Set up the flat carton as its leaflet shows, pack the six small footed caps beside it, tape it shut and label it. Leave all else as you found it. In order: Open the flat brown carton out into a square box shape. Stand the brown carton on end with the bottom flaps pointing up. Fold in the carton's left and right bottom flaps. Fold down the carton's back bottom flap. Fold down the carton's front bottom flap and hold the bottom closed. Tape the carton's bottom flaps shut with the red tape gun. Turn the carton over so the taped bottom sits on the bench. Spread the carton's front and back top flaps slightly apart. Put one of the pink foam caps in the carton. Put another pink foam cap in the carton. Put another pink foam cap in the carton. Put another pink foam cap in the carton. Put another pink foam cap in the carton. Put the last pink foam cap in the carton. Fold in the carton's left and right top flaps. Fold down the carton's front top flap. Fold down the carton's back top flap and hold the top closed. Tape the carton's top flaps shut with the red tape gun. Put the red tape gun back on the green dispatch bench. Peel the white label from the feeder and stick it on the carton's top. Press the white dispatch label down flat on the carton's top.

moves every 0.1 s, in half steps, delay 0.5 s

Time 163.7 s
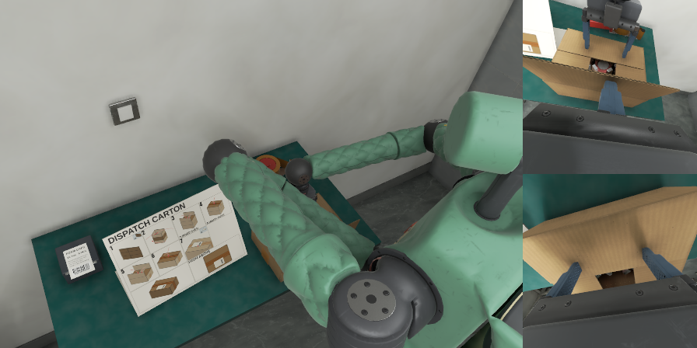C549 R548814472508598484588500547110e664747513 L571795441462559571588500547000e488704437

L476512539e482480492
L478518538
L480524536e470514478
L481528531e459534467
L482532529e471534472
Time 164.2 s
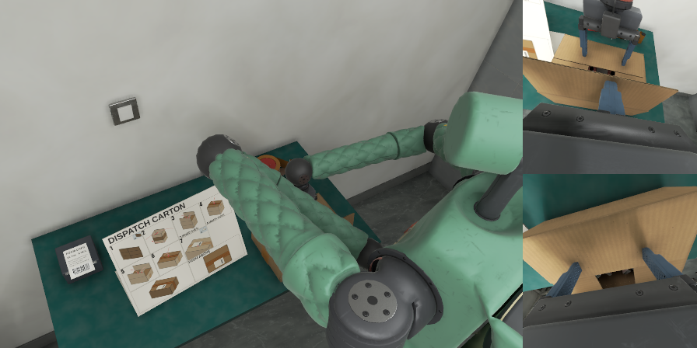C549 R548814472508598484588500547110e664747513 L567795448462559571588500547000e485699436

L483534525e473538472
L486536520e468552462
L489536515e467564455
L490536511e471562456
L493530506e479552464
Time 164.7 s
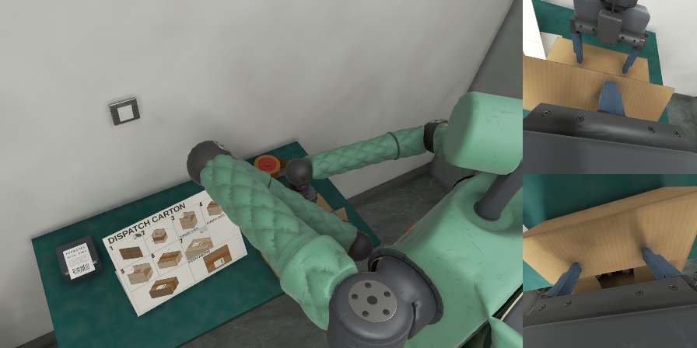C549 R548814472508598484588500547110e664747513 L562801457462559571588500547000e479701432

L497524503500502500518e482540469
L503514503500516500500e470532460
L508506506500530500537e453524448
L508500508500538500500e444520437
L510500506500540500519e443516433
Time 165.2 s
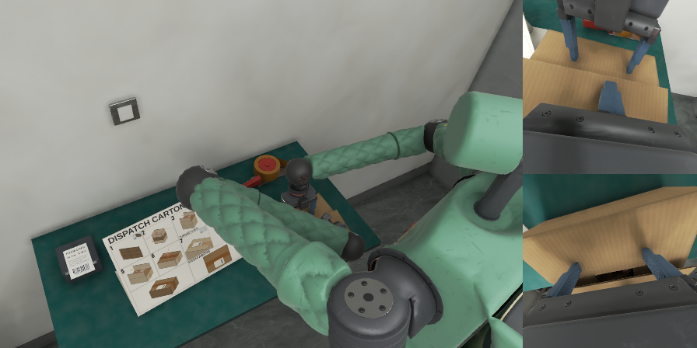C549 R548814472509598484588500547110e664747513 L559810462462559572588500547000e472715423

L512500505500542498500e444516429
L510500508500540498500e449514432
L501498512500526500500e465514449
L494496516e480510468
L490500519
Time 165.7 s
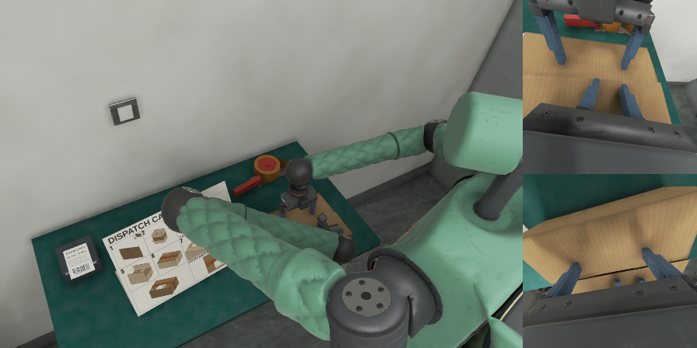C549 R548814472509598484588500547110e664748513 L560812464477559578596500528047e463723411

L490502519
L493508512
R500506500 L497514503
R499490502
R496468507504502499496
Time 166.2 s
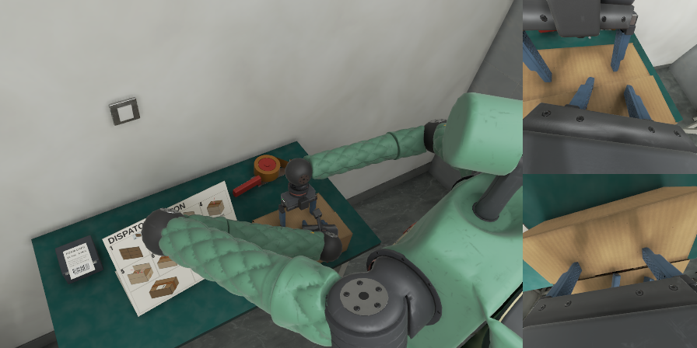C549 R548814472508598484588500547110e664747513 L561812468495559581600501506055e453727398

R486432518508510500500e482472519
R478410528516520498485
R465410541527536494500
R453426554537550491491
R439442572539556493500
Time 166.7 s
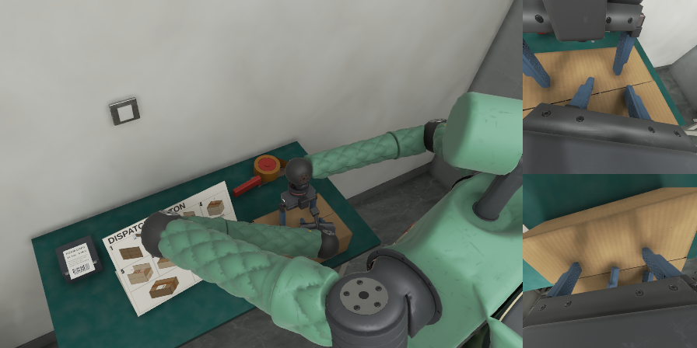C549 R548813472509598484588500547110e664747513 L560813470495558581600500506055e453727396

R433462582539552493491
R427478589537550491500e404490504
R423490592537550491492e399480506
R425504590535548494500e393448515
R426514587535546494490e384416523
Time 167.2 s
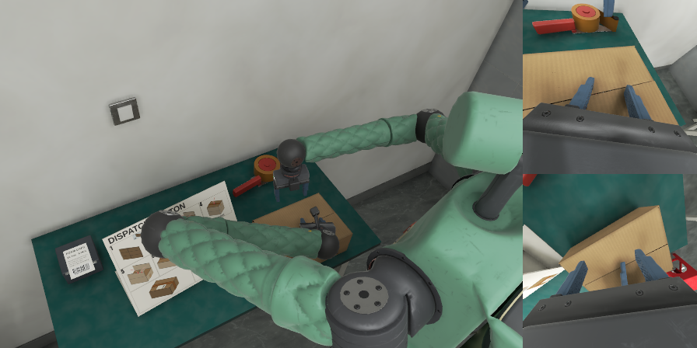C549 R540793484511599503598489517086e655741518 L560813470495558581600500506055e453727396

R430524587537548493500e376414515
R438536578537550493490e380460489
R448556568539554493500e389508465
R463572552537550493500e400540450
R478590536530538495500e420550447
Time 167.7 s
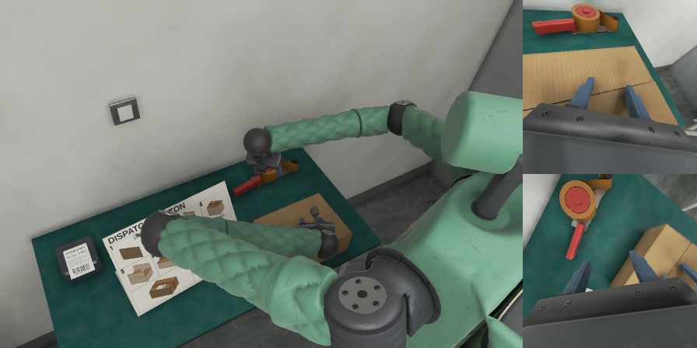C549 R520791508525593527593484467060e632735520 L560813470495558581600500506055e453727396

R494598520518522498500e444550454
R504584509508508500500
R507558503502502501497
R506528501
hold
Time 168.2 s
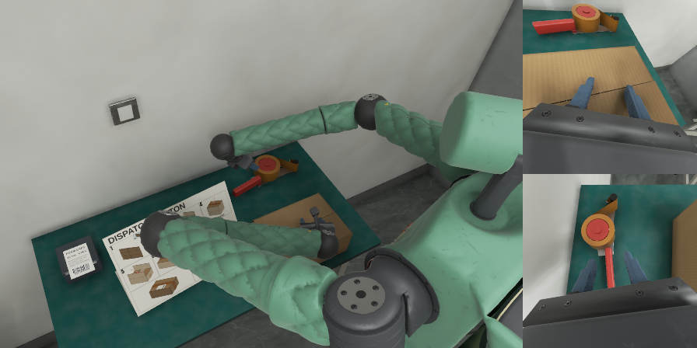C549 R506805526548579539567496426049e604727517 L560813470495558581600500506055e453727397

R501500498
hold
hold
hold
R504514499
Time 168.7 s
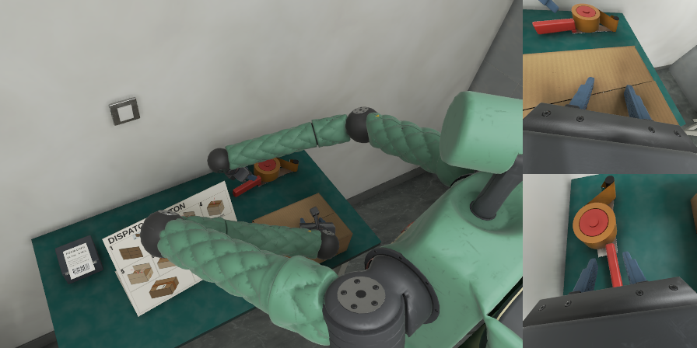C549 R506821529551577540562500421046e598735511 L560813470495558581600500506055e453727397

R507532503
R509548504
R507552504
R509552504e476522477
R509546504
R507534504
R506528501500498500460
